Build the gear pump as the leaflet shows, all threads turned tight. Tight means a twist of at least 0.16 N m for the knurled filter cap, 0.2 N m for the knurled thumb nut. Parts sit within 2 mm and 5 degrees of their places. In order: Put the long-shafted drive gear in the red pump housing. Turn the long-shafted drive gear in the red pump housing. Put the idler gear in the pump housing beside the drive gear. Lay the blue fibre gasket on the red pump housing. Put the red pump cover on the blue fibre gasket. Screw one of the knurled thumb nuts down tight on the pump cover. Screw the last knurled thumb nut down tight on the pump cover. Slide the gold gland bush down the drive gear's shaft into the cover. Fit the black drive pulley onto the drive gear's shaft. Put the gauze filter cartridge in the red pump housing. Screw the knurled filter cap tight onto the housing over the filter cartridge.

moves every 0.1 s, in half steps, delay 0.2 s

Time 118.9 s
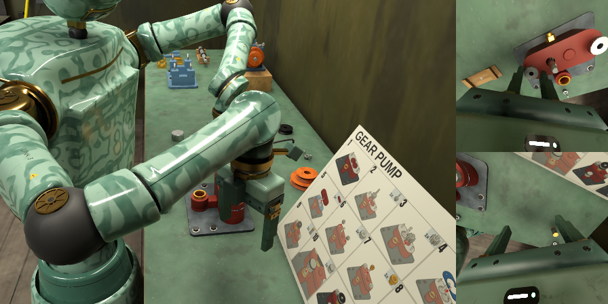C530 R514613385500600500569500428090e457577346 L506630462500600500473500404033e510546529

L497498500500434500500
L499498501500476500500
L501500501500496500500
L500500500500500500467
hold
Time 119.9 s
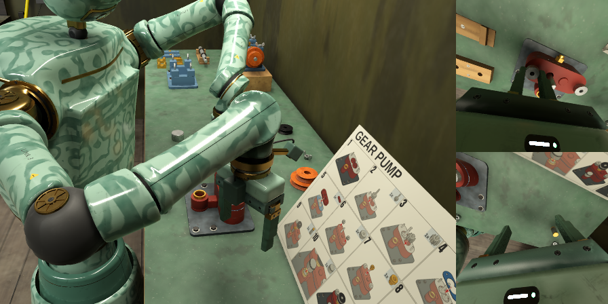C530 R514613385500600500569500428090e457577346 L506630462500600500533500406026e507541526

L499498499499610501500
L499500499499616501500
L499500499497614500500
L499500499497614500500
L498500496499616501500
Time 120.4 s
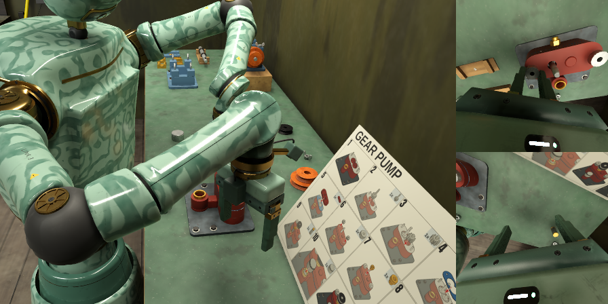C530 R514613385500600500569500428090e457577346 L506630462500600501452501412026e511551531

L498500496499616501500
L498500496499616501500
L496500496499616501500
L496500496497614503500
L496500496497614503500
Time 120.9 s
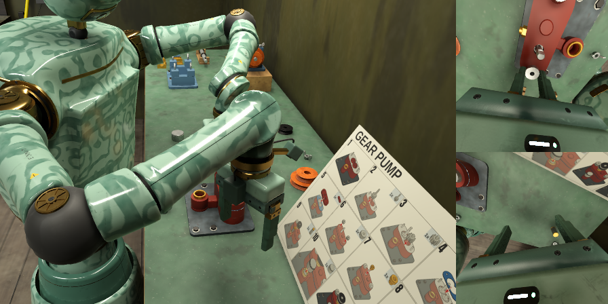C530 R514613385500600500569500428090e457578346 L507630463501600501400501497026e514562533

L496500496499616501500
L494500497499616501500
L494500497499614501500
L496500499499614501500
L496500499499616501500
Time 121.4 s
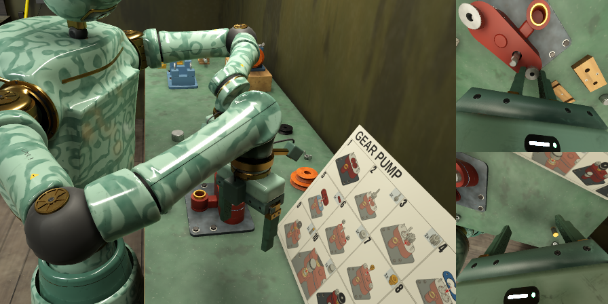C530 R514613385500600500569500428090e457577346 L507630462501600500447500585026e515572534

L496500499500616503500e501548499
L496500499500614503500
L496500499499616501500
L496500499499614501500
L497500497499614501500
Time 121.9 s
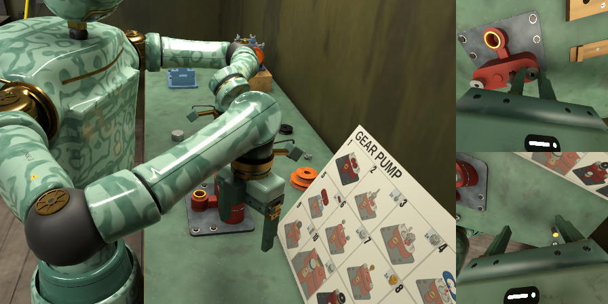C530 R514613385500600500569500428090e457578345 L506630462500600501547499588026e515583534

L497500497499616501500e494548492
L497500497499616501500
L497500497499614501500
L497500497499608501500
L497500497499570501500
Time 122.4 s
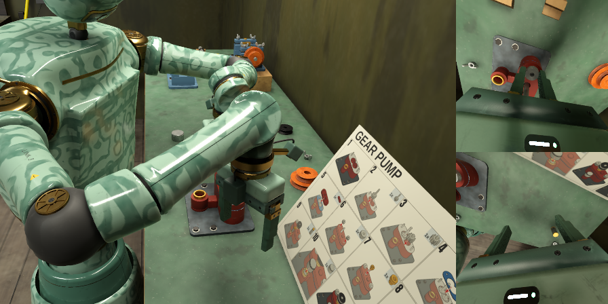C530 R514613385500600500569500428090e457578346 L506630462501600501600499504026e514593532

hold
hold
hold
L496500499499502501510
L496500499499502501507
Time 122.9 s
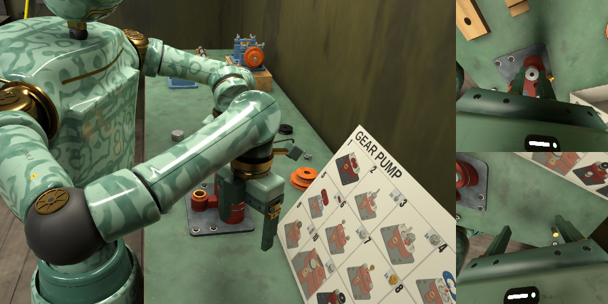C530 R514613385500600500569500428090e457578346 L506630462501600500594499465026e513596532

L497500497
hold
L499498501500476500500e500498500
L499498501500436500500
L499498501500406500500
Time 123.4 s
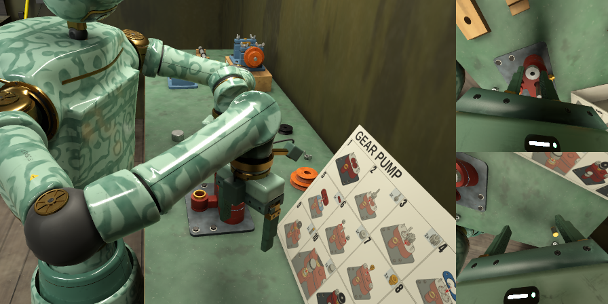C530 R514613385500600500569500428090e457578345 L506630462500600500595500470033e513596532

L500500500500396500500
L500500500500394500500
L500498500501394499500e504466504
L499498501501396499500
L497498500500396500500
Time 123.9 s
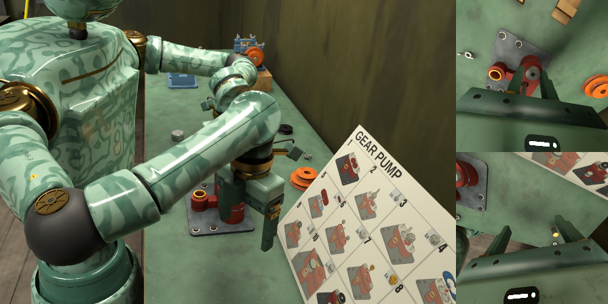C530 R514613385500600500569500428090e457578346 L506631462500600500582500558033e515587533

L497498500500396500500
L499498501500396500500
L500500500501396499500
L500498500501396499500
L499498501501396499500e500468500
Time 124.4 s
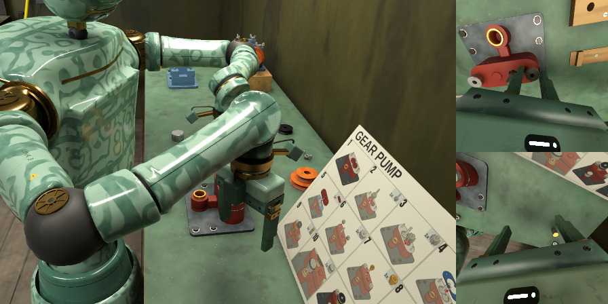C530 R514613385500600500569500428090e457578346 L506631462500600500500500600033e515576534

L499498501500396500500
L497500500500396500500
L499498499500396500500
L497498500501396499500
L499498501501396499500
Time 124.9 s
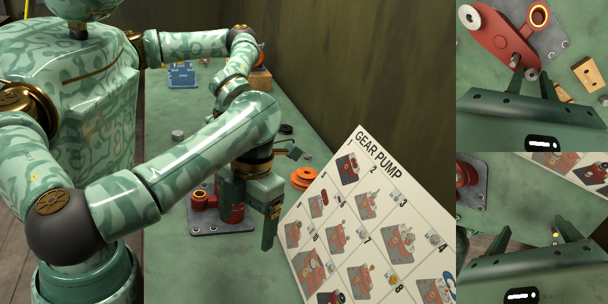C530 R514613385500600500569500428090e457578345 L506631462500600500424500565033e515569534

L499498501500396500500
L500498500500394500500
L500498500500394500500
L497500500500396500500
L497500500501396499500
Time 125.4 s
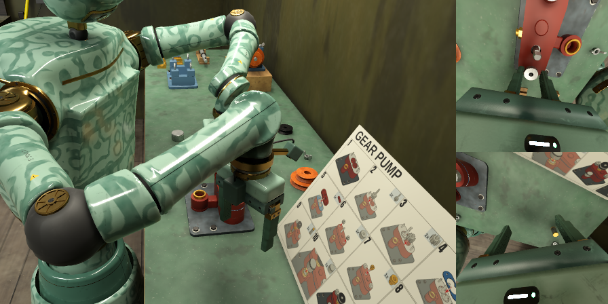C530 R514613385500600500569500428090e457578345 L506630462500600500406500465033e513557532

L499498501501396499500e490466488
L500498500500396500500
L500498500500396500500
L500498500500420500500
L500498500500460500500
